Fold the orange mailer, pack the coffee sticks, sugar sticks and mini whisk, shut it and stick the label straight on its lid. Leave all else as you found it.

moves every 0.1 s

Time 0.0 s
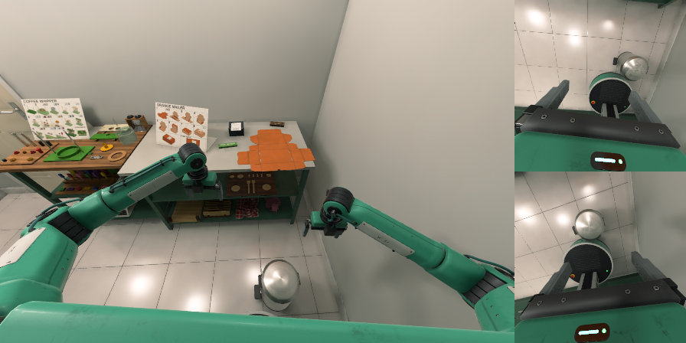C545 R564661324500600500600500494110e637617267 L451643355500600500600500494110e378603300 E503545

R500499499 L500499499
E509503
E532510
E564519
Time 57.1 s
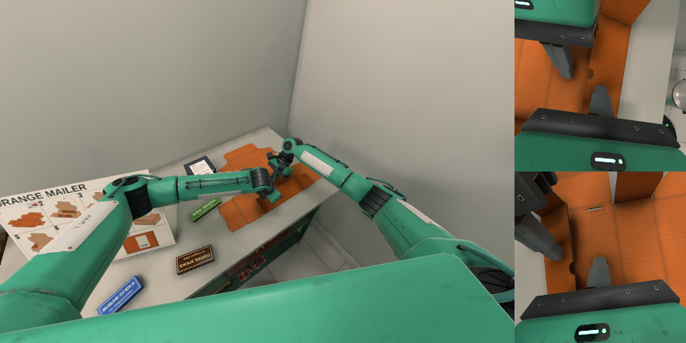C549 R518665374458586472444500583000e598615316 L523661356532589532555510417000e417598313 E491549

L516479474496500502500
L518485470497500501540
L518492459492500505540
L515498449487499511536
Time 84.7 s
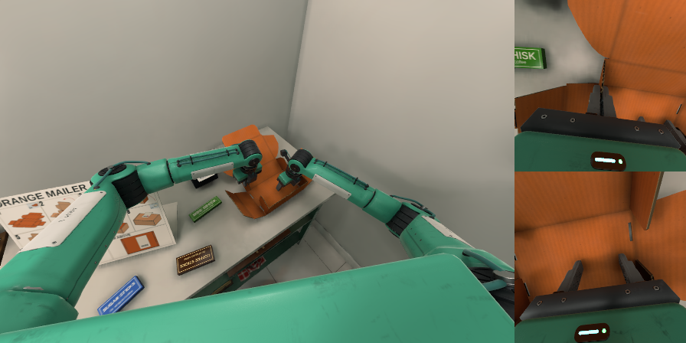C549 R535666374484596521581500559066e615619302 L491655365488598516581500558003e415590315 E491549

L515508482507501505500
L514512483507501504500
L513515485506502503500
L511516488504502502500
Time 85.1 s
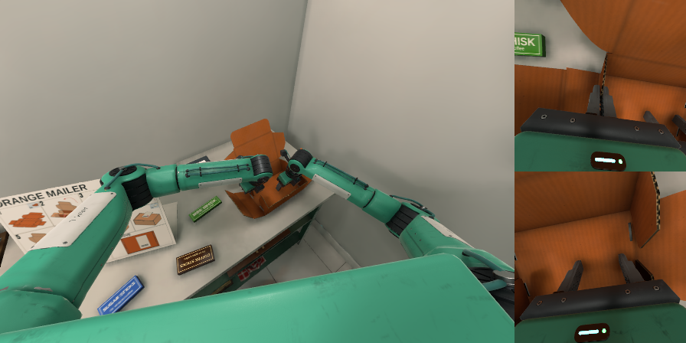C549 R535666374484596521581500559066e615619303 L495658359480594527581500558003e419593316 E491549

L507512493
L503507497500501499500
hold
hold
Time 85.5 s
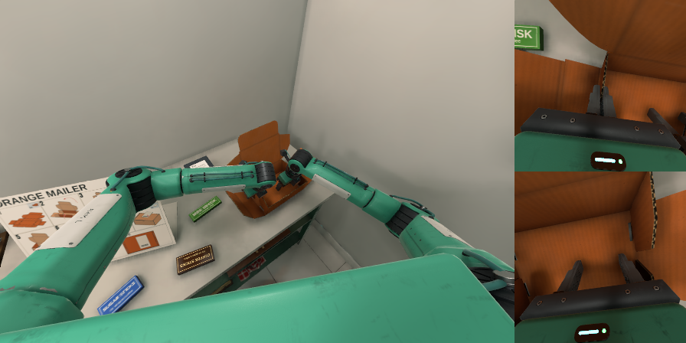C549 R535666374484596521581500559066e615619303 L496660357479593530581500558003e421594316 E491549

R500502499500502499472 L502507498501501500490
R500492499 L503509497503501502500
R500473499500500500500 L504511496504501503500
R500456500 L504512496503502502500
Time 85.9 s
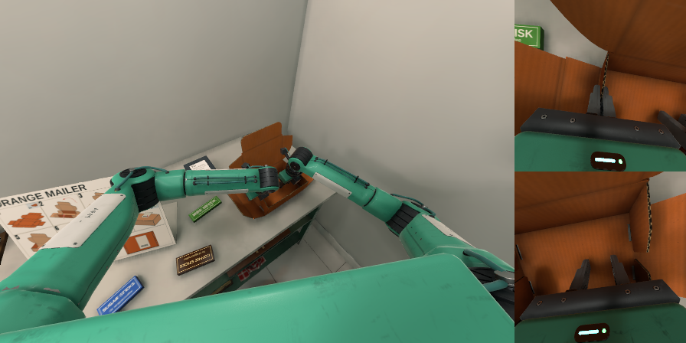C549 R535661373485597521581500558038e615618303 L497661356474590536581500558002e423594316 E491549

R501450502 L502510496501502500500
R504452508
R513467524500499500500
R520487535
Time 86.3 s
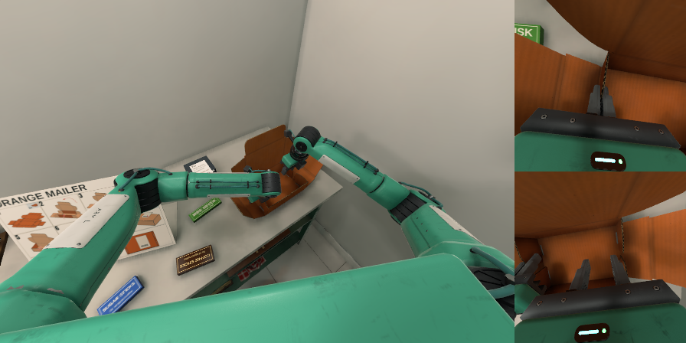C549 R538642378484596521581500559038e616611309 L498662355472588539582500558002e424595316 E491549

R517506530
R510519517
R504526506
R500527501
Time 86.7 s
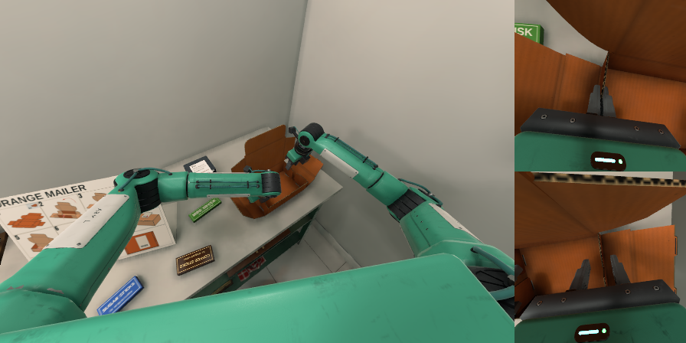C549 R543648387484596521581500559038e615611309 L497662355472588538581500558002e424595315 E491549

R498527499
R498527498500500499477
R497525497
R496521496500500500486
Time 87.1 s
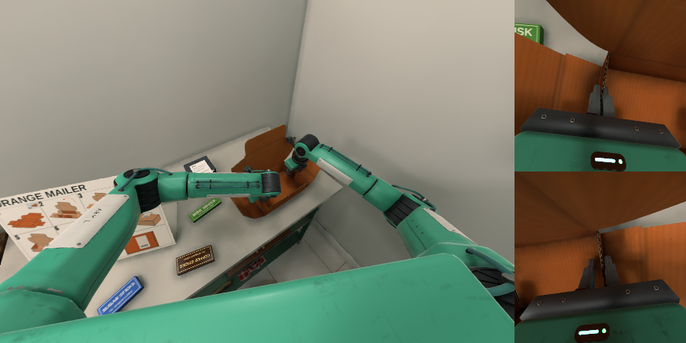C549 R542660387485597521581500559015e613615307 L498662355472588538581500558002e424595315 E491549

R497517497
R498513498
R499510499
R500509499
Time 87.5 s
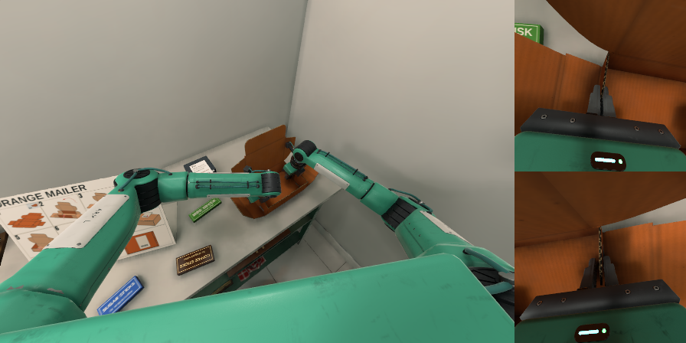C549 R542666387485597521581500559014e613617306 L497662355472588538582500558002e424595316 E491549

R499509499500500500487 L501506499
hold
R497509497
hold
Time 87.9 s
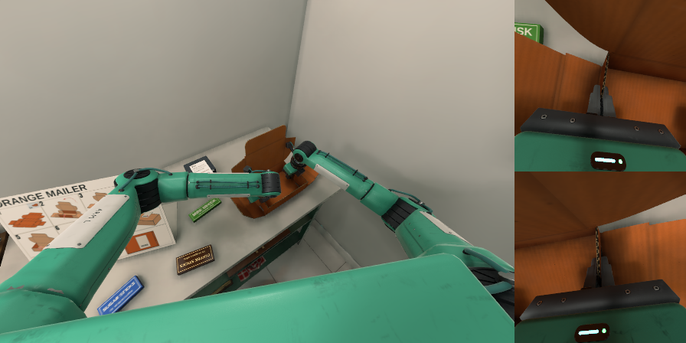C549 R542666388486596523582498557005e613617306 L497662356472588538581500558002e424595316 E491549

hold
hold
L501505499498501498524
hold
hold
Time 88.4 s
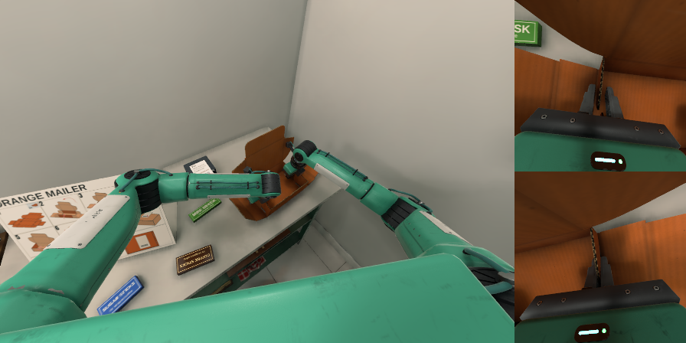C549 R542665387485596522582500558003e612617306 L498664355473589538582500558026e424596315 E491549

hold
L499494499e499493503
L499486499
L498472499500500499487
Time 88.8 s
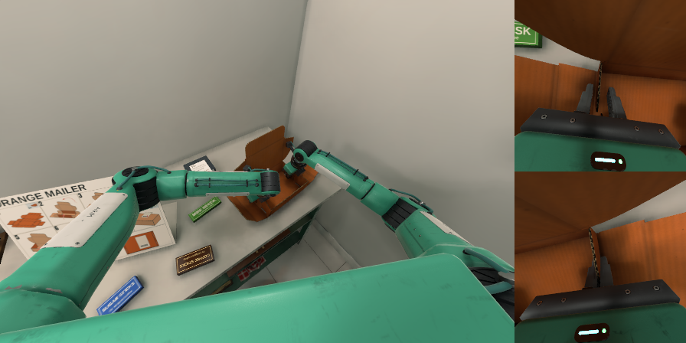C549 R542665387484596522582500558003e613617305 L498661355474589537582500557026e423593316 E491549

L495456497500500498500
L487449490502500493500e470479500
L476453481504500486500e448485490
L465464475509499481500e431495477
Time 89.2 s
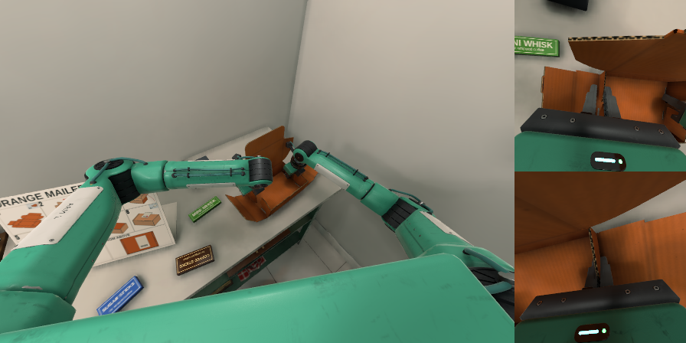C549 R542666387484596522581500558003e612617305 L492641351485590540581489557013e409586315 E491549

L459476474514498478500e424505463
L457490475518497478500e425513451
L456501477521496479500e430519440
L463513482522496480500e442525435
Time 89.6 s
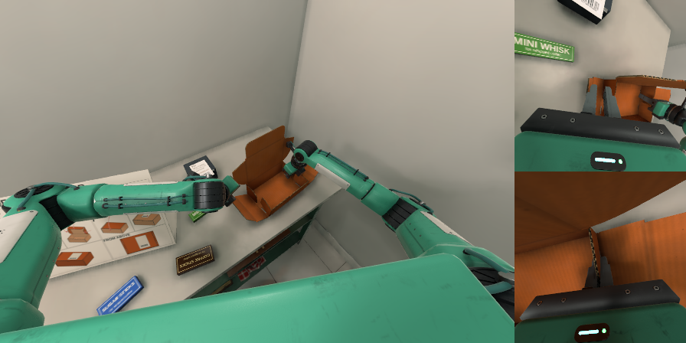C549 R542665387484596522581500558003e613617305 L474634340510577563569449552013e377590295 E491549

L476526489520497481500
L488531494515498485500
L497528497509500490500
L501519499505500494500
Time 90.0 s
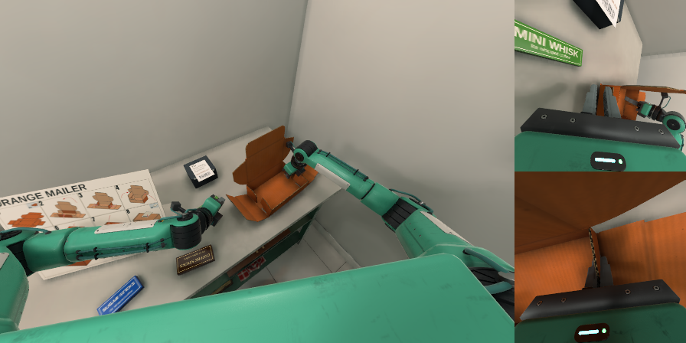C549 R542665388484596522581500558003e613617306 L468646337524558578553425539013e366602274 E491549

L501508500502500498500
hold
hold
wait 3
L500500501e501497503
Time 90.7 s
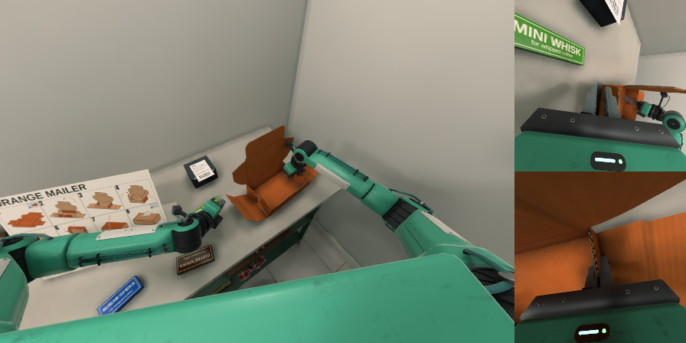C549 R542665387484596522581500558003e613617306 L468648337525556579552423538013e366604273 E491549

Le501497504
L500500501
hold
hold
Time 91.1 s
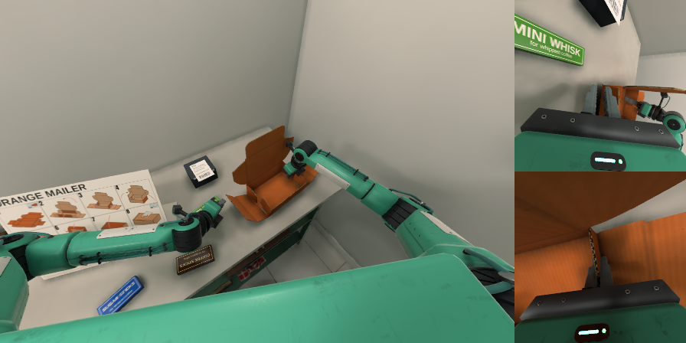C549 R542665387484596522581500558003e613617306 L468648338524556579552423538013e366603274 E491549

L515503497500497500513
L530507496501494500531
L531505504501495500500e533521521
L525501513500498500516
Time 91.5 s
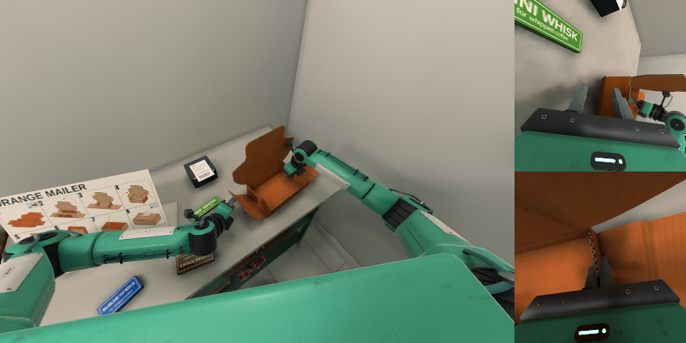C549 R542665387484596522581500558003e613617306 L477650338520555581550423540044e376611279 E491549

L522498517
L522497517500500500510
L522497517e521501519
L521497517e520498519
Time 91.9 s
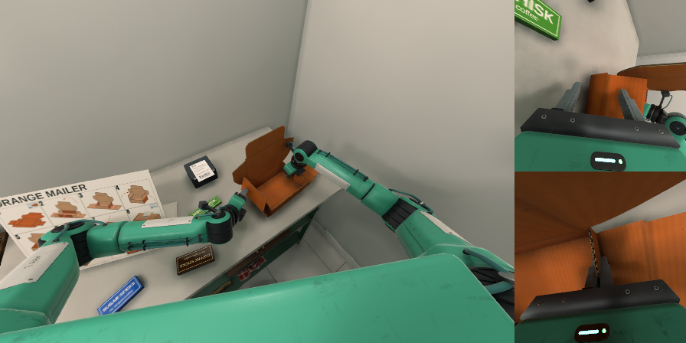C549 R542666387484596522581500558003e613617306 L487649346519555581550423540070e386613287 E491549

L521495518e521499518
L521493517e521499517
L521493517
L519495515499501501496
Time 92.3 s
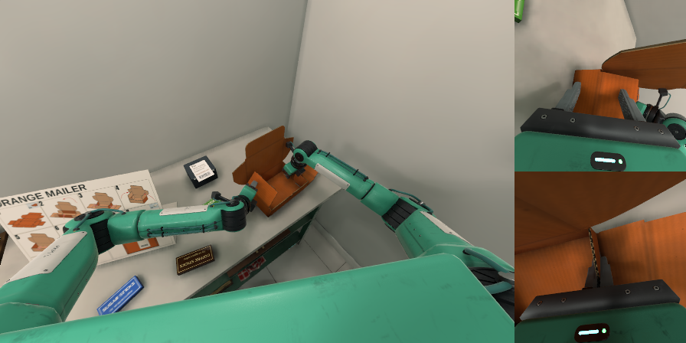C549 R542665387484596522581500558003e613617305 L497647354519555581550423541070e395613294 E491549

L513500510495501506500
L506503504491500511494e518487520
L502505501488500514500
L502506502488500514500
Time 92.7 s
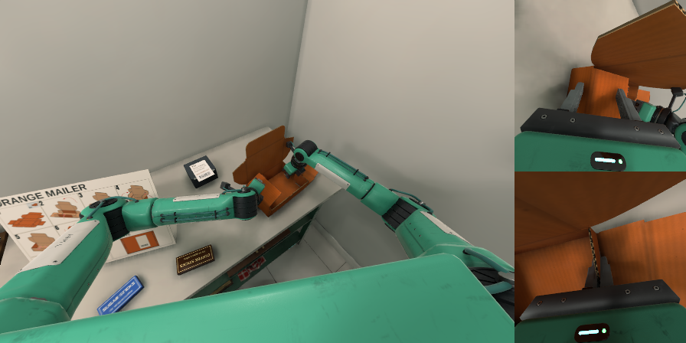C549 R542665387484596522581500558003e613617306 L500648356511567574560437549060e403608302 E491549

L502507502488500514500
L501507502488500515497
L501507501488500515500e524488515
L501508501488500514500e524488514
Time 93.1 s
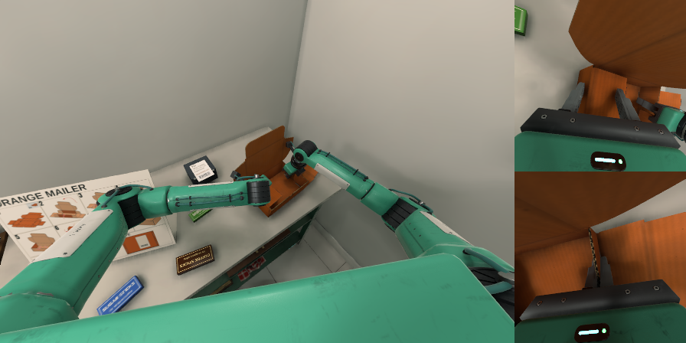C549 R542665387484596522581500558003e613617306 L501650357494580560571461558057e413604309 E491549

L501510501488501514500
L500513501488501514497
L500515500490500512500
L499517500493500509495
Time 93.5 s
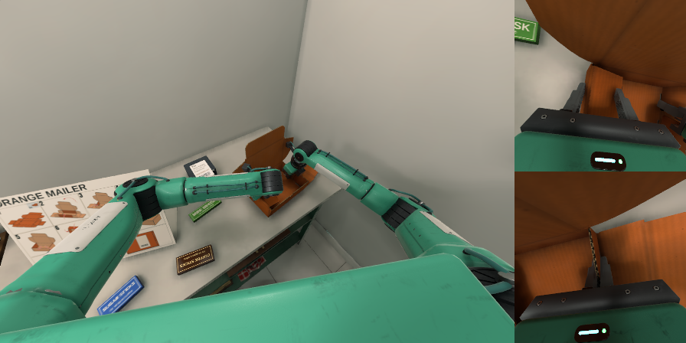C549 R542665388484596522581500558003e613617306 L501654357477586546577487563054e424601313 E491549

L498518500494500506500
L499516500495500504490
L498513499497500503492
L498512499498500502490
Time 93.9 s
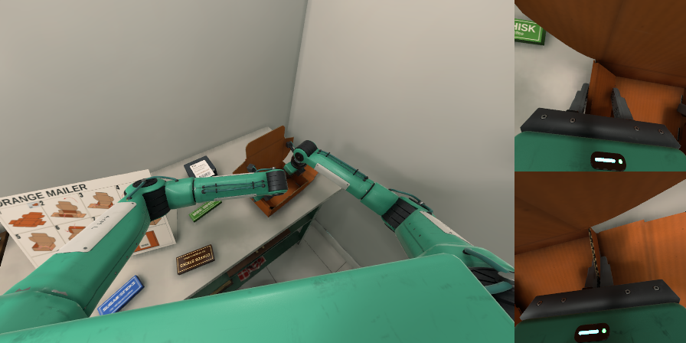C549 R542665388484596522581500558003e613617306 L501659357469586539577499563042e429602313 E491549

L493510495498500502488
L490507493498501502490e493500499
L490506493498500502490
L493504495499500501490
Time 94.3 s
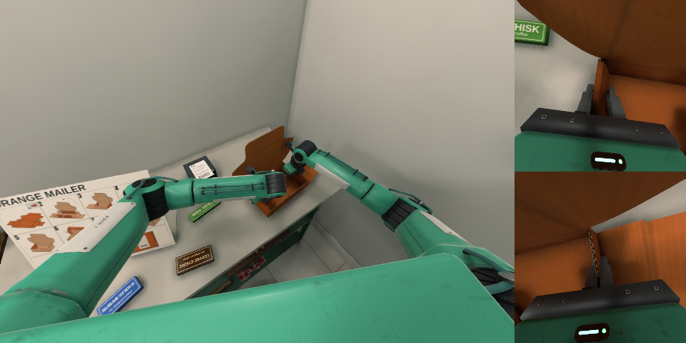C549 R541665387484596522581500558003e612617305 L498661354466586538578503563024e427602313 E491549

L494503496499500501500
hold
L496502498498499502490
L496502498498499502490
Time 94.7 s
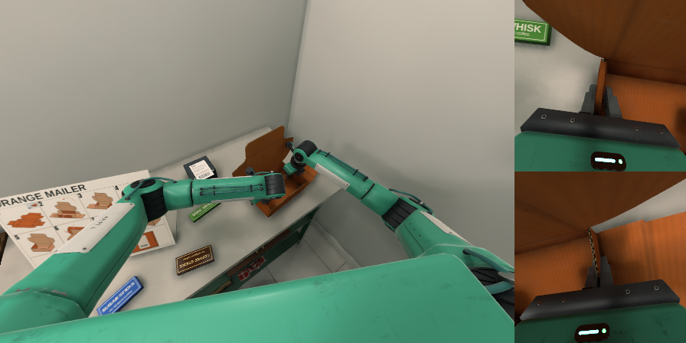C549 R542665387484596522581500558003e612617306 L498661354467586538578503563015e426602313 E491549

L497502499499499501492
L497502500499500501493
L498502500499500502494
L498502500498499502494
